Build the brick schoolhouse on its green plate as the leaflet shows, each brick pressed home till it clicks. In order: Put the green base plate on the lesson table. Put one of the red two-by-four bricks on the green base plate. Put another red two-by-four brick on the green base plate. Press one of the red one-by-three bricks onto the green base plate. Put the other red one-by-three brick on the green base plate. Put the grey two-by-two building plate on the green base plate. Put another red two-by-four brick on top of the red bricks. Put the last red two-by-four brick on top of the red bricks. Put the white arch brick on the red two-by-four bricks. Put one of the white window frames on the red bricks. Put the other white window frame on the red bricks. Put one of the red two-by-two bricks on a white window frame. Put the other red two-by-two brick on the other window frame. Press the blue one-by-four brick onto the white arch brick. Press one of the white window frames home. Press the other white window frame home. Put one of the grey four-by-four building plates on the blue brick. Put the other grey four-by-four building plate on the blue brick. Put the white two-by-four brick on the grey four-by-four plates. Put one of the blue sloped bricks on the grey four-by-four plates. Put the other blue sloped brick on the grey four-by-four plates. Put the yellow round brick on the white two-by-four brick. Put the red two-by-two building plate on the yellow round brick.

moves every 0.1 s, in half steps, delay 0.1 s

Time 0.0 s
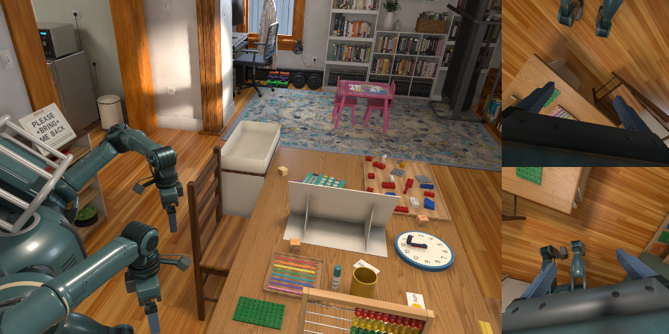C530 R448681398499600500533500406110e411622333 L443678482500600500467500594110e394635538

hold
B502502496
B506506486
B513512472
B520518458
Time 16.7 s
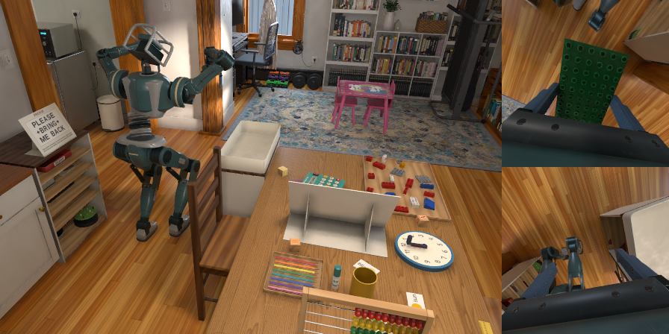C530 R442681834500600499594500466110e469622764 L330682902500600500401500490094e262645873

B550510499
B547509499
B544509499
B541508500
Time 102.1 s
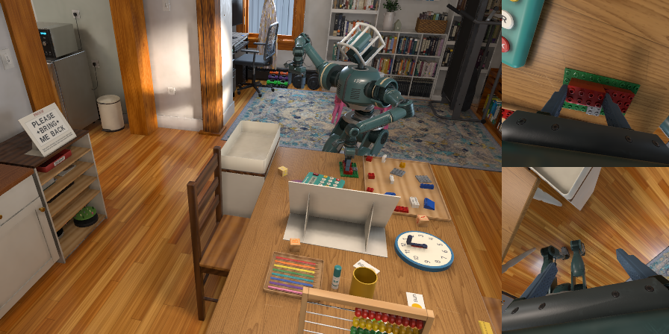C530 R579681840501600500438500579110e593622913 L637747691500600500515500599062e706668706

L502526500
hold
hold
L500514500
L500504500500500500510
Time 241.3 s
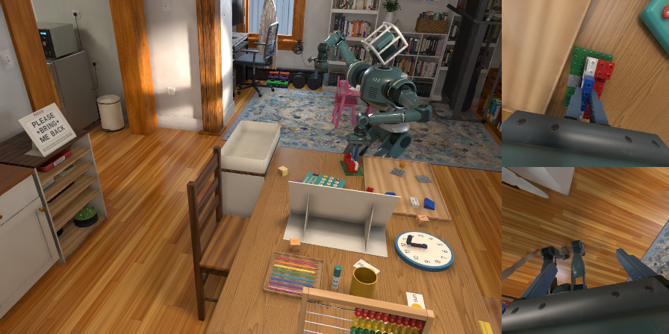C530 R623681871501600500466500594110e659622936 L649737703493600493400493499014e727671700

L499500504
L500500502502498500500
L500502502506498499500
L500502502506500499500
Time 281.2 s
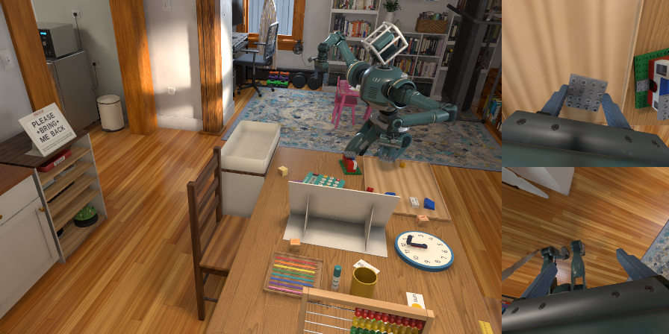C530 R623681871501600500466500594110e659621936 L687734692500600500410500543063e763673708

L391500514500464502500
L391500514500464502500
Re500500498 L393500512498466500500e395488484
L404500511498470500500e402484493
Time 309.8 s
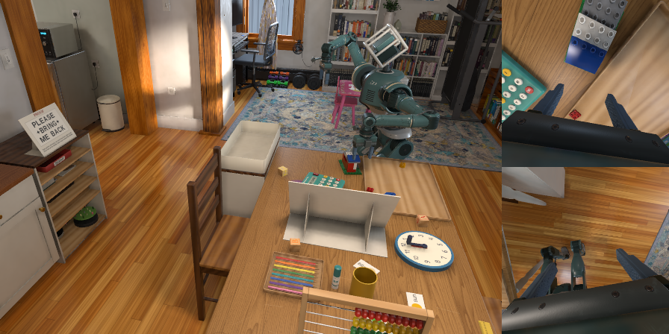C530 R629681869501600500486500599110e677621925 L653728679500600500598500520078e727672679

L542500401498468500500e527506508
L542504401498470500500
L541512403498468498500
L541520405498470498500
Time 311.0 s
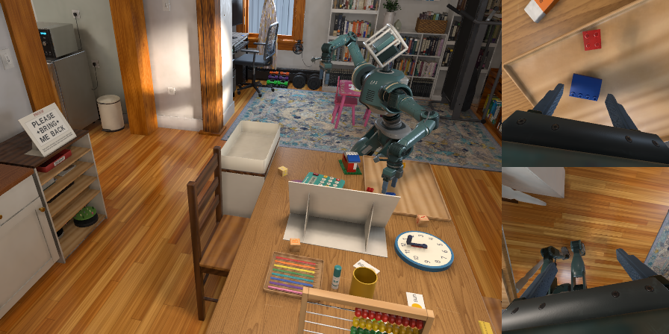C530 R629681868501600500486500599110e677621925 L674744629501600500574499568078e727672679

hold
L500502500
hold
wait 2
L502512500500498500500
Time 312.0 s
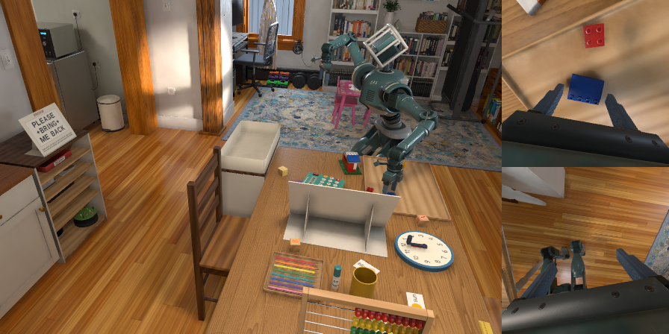C530 R629681868501600500486500599110e677621925 L674749629500600500573500569078e726673679

L500520500
L500514500
L500510500500500500474
hold
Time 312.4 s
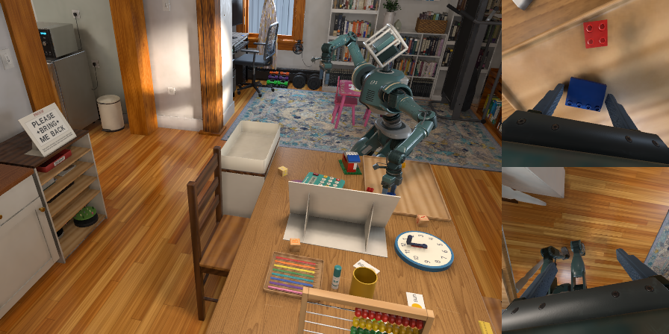C530 R629681868501600500486500599110e677621925 L674753629500600500572500569078e725673679

L500500502
hold
L500498500
hold
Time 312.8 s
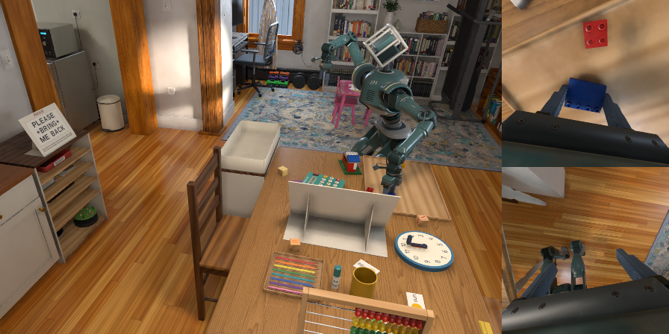C530 R629681868501600500486500599110e677621925 L674754629500600500573500569063e725673679

hold
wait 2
L500480500
L498458502
L496438512500502500500
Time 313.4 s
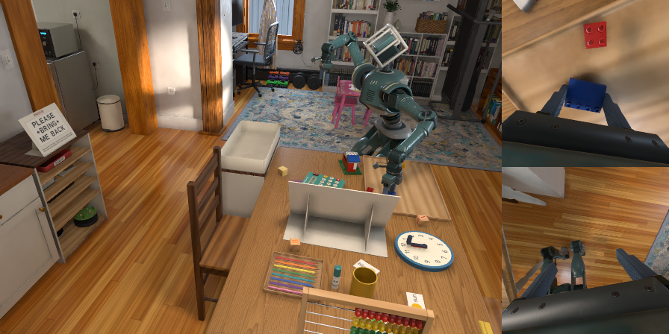C530 R629681868501600500486500599110e677621925 L674751629500600500573500569063e725673679

L493426523500506500500e531504508
L486424543500512500500e533508508
L477428564500516500500e529508508
L471446581500520500500
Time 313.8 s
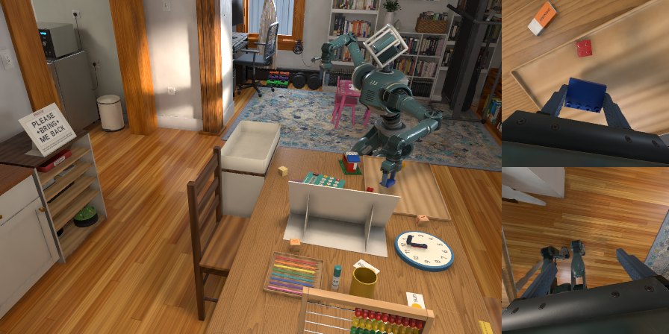C530 R629681868501600500486500599110e677621925 L672735636500600500577500564063e732673680

L470470591502522500500
L469488597502524498500
L467496598502524498500
L466500602502524500500
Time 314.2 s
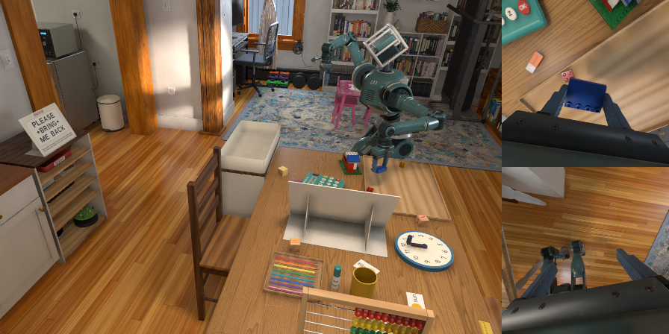C530 R629681868501600500486500599110e677621925 L665729656500600499587500550063e736673682

L466502602502526500500
L467502598502526500500e480502495
L467500598502524500500e471504494
L467500598502524500500
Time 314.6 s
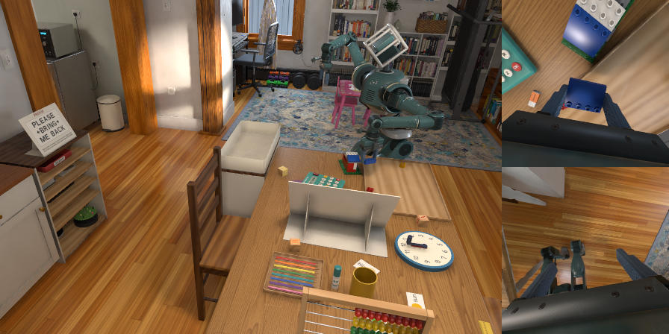C530 R629681868501600500486500599110e677621925 L658729678500600500594500533063e734673681

L466500600502524500500
L466500600502524500500
L469500597500524500500
L473500585500522500500
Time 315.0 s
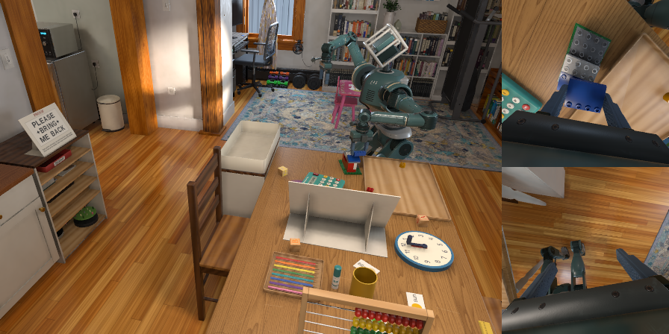C530 R629681868501600500486500599110e677621925 L651729700500600500599500515063e724672679

L476500573502518500500
L481500554502514500500
L487500537500510500500
L493502519
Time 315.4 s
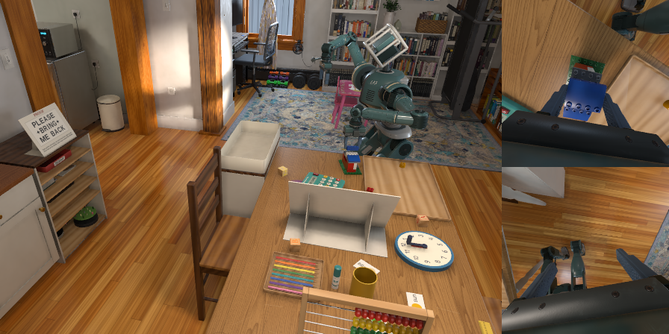C530 R629681868501600500486500599110e677621925 L646729714500600500600500502063e713671678

L499504506
L500504500502500500500
hold
L500502498
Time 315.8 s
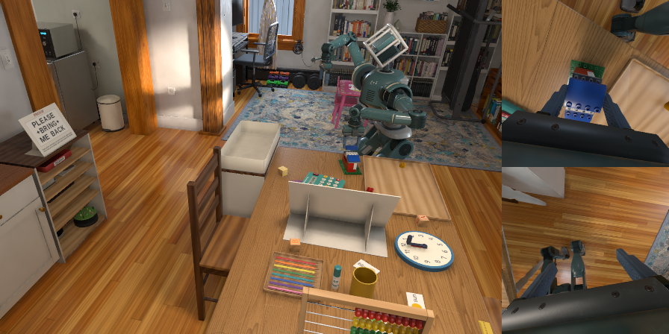C530 R629681868501600500486500599110e677621925 L645729716500600500600500501063e710671678

hold
hold
hold
L500506500
L502514500
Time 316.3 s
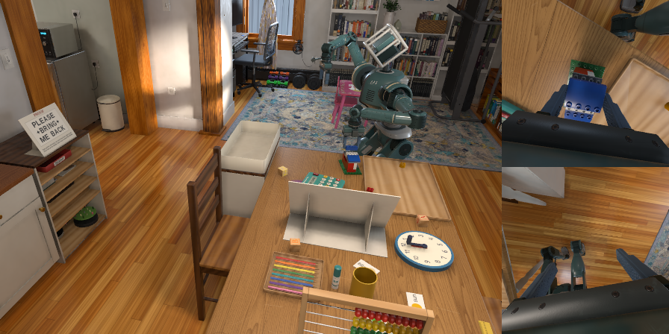C530 R629681868501600500486500599110e677621925 L645730716500600500600500501063e711671678

L502520500
L500522500
L498520498
L501518496
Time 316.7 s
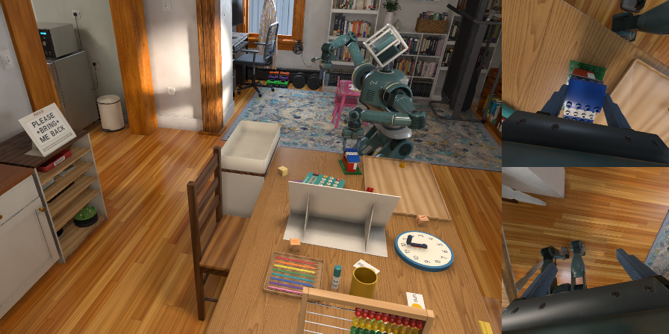C530 R629681868501600500486500599110e677621925 L645734716500600500600500501063e710671678

L500514498
L500510500
L500506500
hold
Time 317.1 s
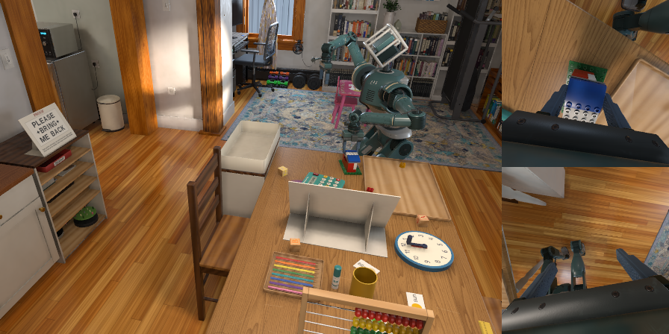C530 R629681869501600500486500599110e677621925 L646736715500600500600500501063e710672678

hold
hold
L500504500
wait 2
L500518500
L500530500
L502534500500500500500
L502532500
hold
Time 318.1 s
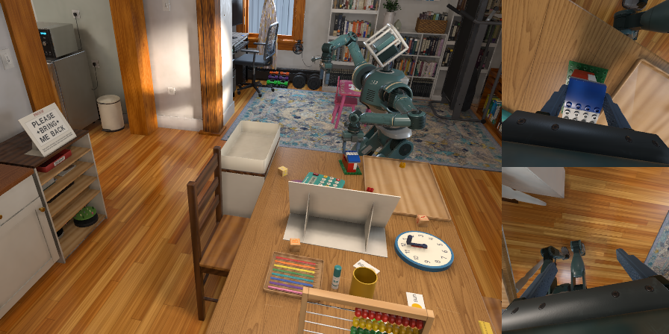C530 R629681869501600500486500599110e677621925 L646737715500600500600500501063e710672678

hold
hold
L502514500
L500504500502500498510
L500500500502500498508
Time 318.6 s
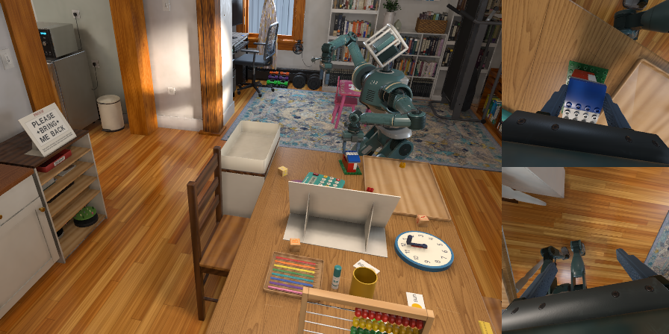C530 R629681869501600500486500599110e677621925 L646738715500600500600500501063e710672678

hold
hold
L500496500
L500478500
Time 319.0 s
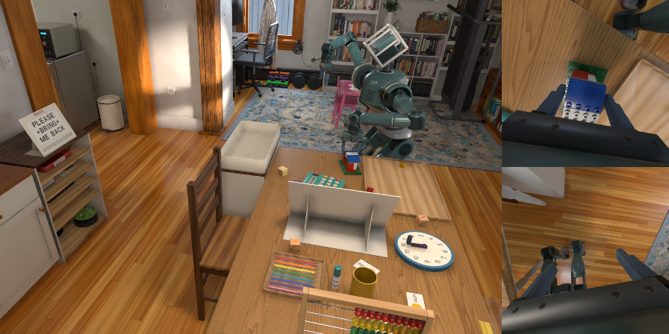C530 R629681869501600500486500599110e677621925 L646738715500600500600500501071e710672678

L504460499
L521456493500502500500
L543464483500506500475
L568478471500508500500
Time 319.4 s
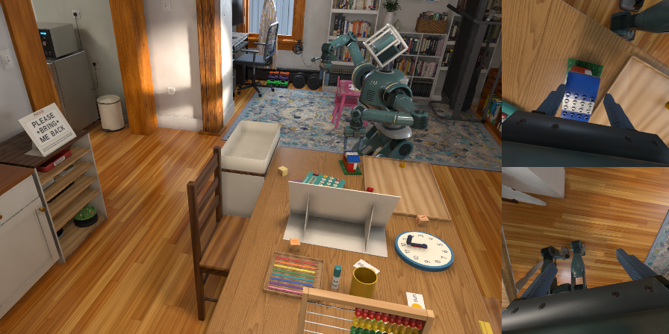C530 R629681869501600500486500599110e677621925 L649730714500600500600500500070e713671678

Re500500500 L590494464500510500500e613514517
L600500461500512500500e625520531
L602502461500512500500e625522545
L600512461498512498500e620518554
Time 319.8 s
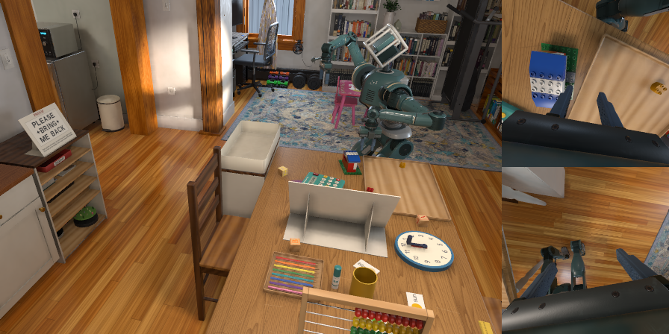C530 R629681868501600500486500599110e677621925 L668728706499600500600501492046e737674682

L596524462500512498500
L585532467500510498500
L577538470500510500500
L557536477500508500500e554500550
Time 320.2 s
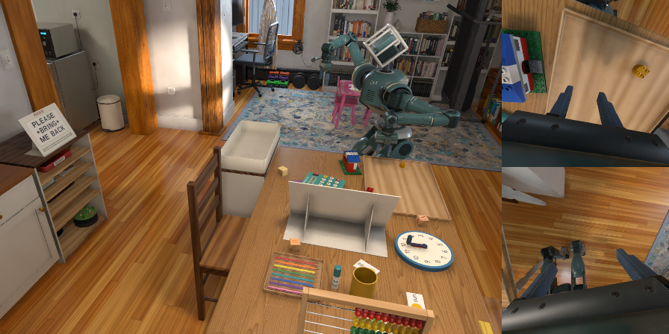C530 R629681868501600500486500599110e677621925 L688734699500600500599500484046e761676695

L541530483e536504535
L521516491498502500500
hold
hold
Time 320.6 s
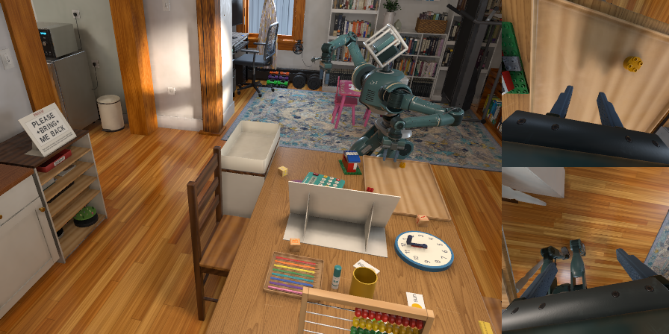C530 R629681868501600500486500599110e677621925 L695739695499600500598501481046e770676704

L500500500
B500499501
B498495511
B496487527
B494478543
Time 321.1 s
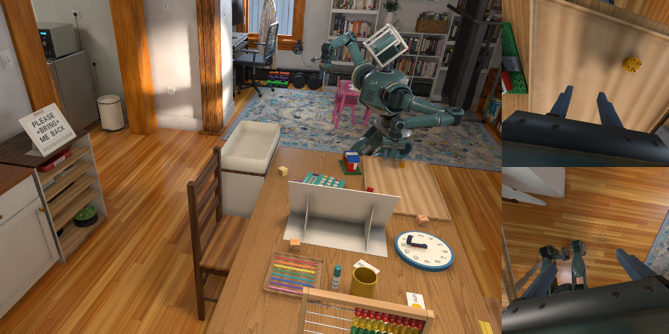C530 R628681868501600500485500599110e676621926 L697739696500600500598500482046e772676705

B492473553
B492474553
B494479544
B496487527
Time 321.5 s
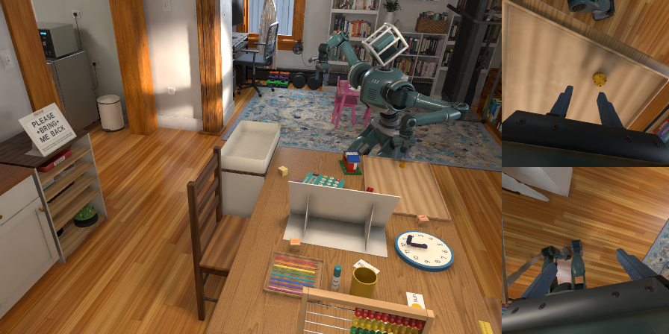C530 R623681866501600500471500596110e662621929 L715739705500600500600500496046e788676725

hold
hold
hold
hold
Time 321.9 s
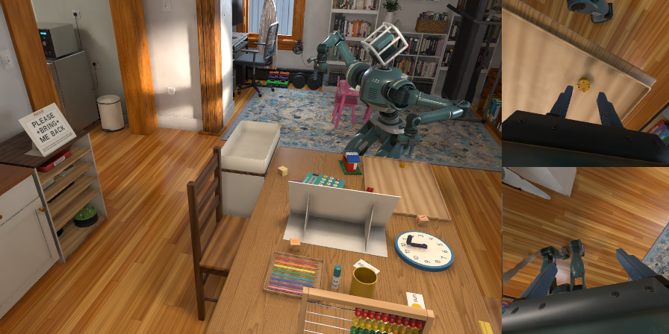C530 R621681865501600500466500594110e657621930 L721739709500600500600500501046e793676732

hold
hold
L498512498
L497522496
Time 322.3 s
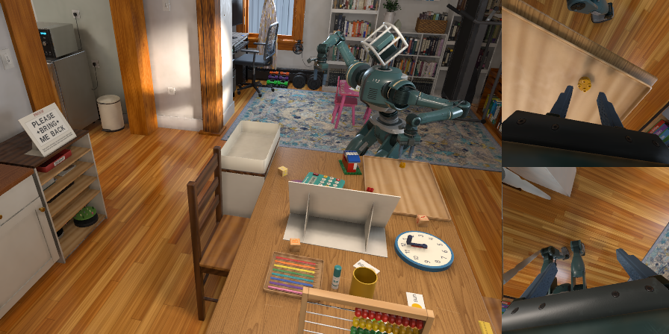C530 R621681864501600500466500594110e657621930 L721739708500600500600500501046e792676731

L499524496
L500520498
L500514500
L498510500
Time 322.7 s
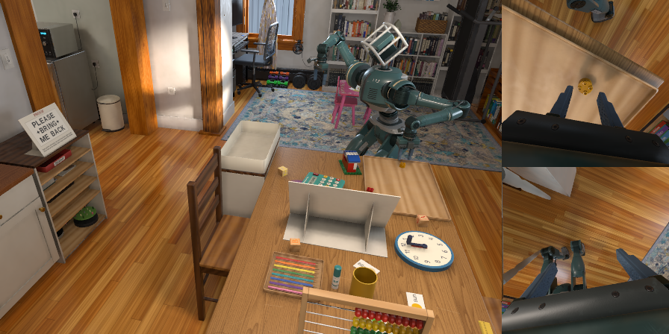C530 R621681864501600500466500594110e657621930 L721743708500600500600500501046e792676730

hold
hold
L500500500
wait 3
L502512500502502500500
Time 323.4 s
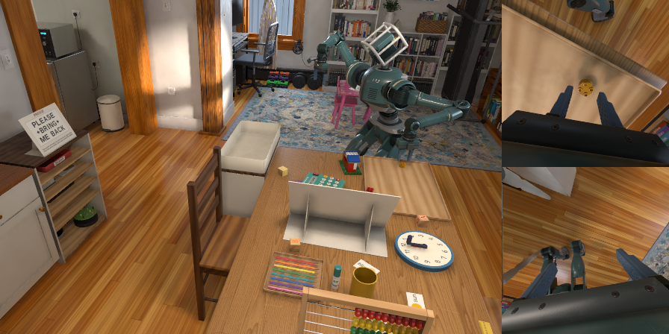C530 R621681864501600500466500594110e657621930 L720745708500600500600500501046e791676729

L502524500e496508497
L502530500
L500530500
L500522500
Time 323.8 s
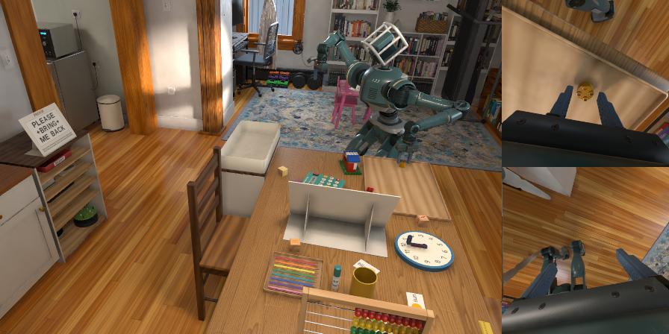C530 R621681864501600500466500594110e657621930 L721750708500600501600500500046e791677729

L500512500500500500474
hold
L500500500
L500498500
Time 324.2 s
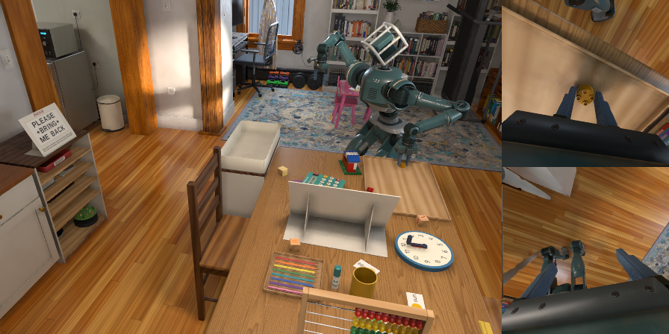C530 R621681864501600500466500594110e657621930 L721752708500600500600500500031e790676728

hold
hold
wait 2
L500482500
L498460500e503498506
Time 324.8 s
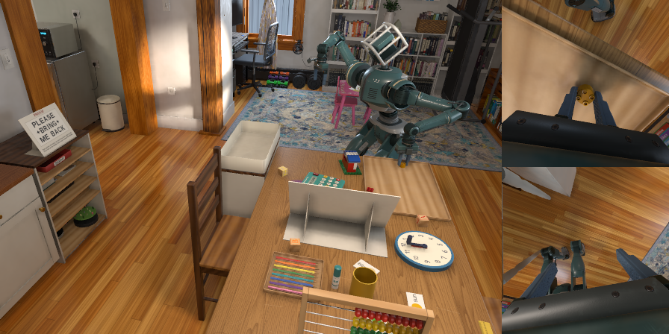C530 R621681864501600500466500594110e657621930 L721752708500600500600500500030e790676728

L490440499500498500500e500502502
L480428499500494500500e491504491
L460426499500490500500e474502466
L438432498500488500500e452500439
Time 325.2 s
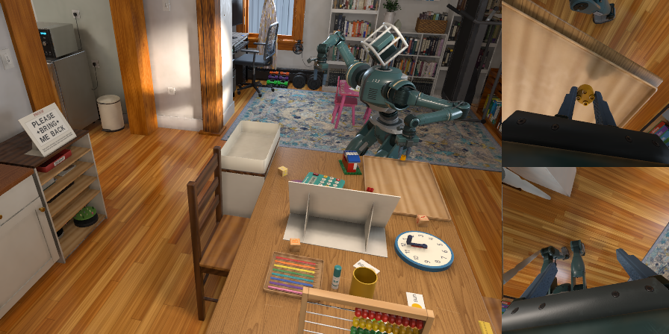C530 R621681864501600500466500594110e657621930 L717738707500600500600500503030e791676728

L420448497500486500500e434498423
L409464498500482500500e420496419
L404482495500480500500e410492421
L400496497500480500500
